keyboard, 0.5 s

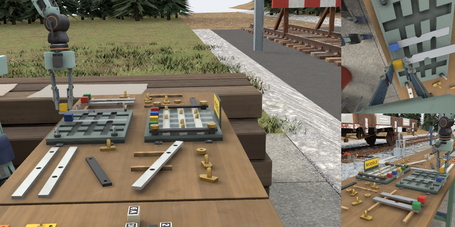R -385 341 1593, 4 99 -13, 100 -3 1, 29. Base. Camera 439, -1 24 97, 100 2 0

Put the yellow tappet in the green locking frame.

> a1 f23 s16 x10
